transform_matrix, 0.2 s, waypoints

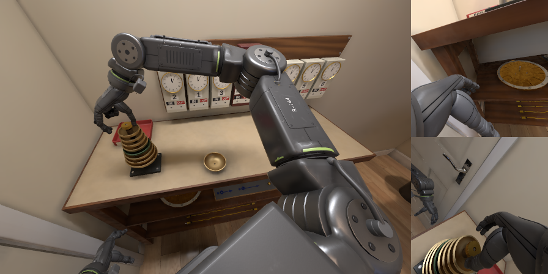R 513 -8 1055, 0 0 -100, 17 99 0, 53, tips 11 4 105, 20 69 105, 6 70 106, -8 34 56, -18 33 50. L 336 139 705, 1 -43 -90, -100 -5 1, 81, tips 13 10 103, 18 -89 104, 3 -89 105, -11 -90 102, -24 -88 86. Base. Head -33 44. Camera 121 -45 1311, 60 -40 -70, -55 -83 0
right matrix: -0.985 0.172 0.003 0.513 0.172 0.985 0.000 -0.008 -0.003 0.001 -1.000 1.055; gripper: 0.053; thumb: 0.011 0.004 0.105; index: 0.020 0.069 0.105; middle: 0.006 0.070 0.106; ring: -0.008 0.034 0.056; little: -0.018 0.033 0.050
left matrix: 0.056 -0.998 0.011 0.336 -0.902 -0.055 -0.429 0.139 0.429 0.014 -0.903 0.705; gripper: 0.081; thumb: 0.013 0.010 0.103; index: 0.018 -0.089 0.104; middle: 0.003 -0.089 0.105; ring: -0.011 -0.090 0.102; little: -0.024 -0.088 0.086
base: 0.000 0.000 0.000
head: -0.585 0.773

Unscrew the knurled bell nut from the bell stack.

right matrix: -0.985 0.172 0.003 0.513 0.172 0.985 0.001 -0.008 -0.003 0.001 -1.000 1.055; gripper: 0.048; thumb: 0.011 0.009 0.104; index: 0.020 0.070 0.105; little: -0.017 0.033 0.050
left matrix: 0.056 -0.998 0.010 0.336 -0.902 -0.055 -0.428 0.139 0.428 0.015 -0.904 0.705
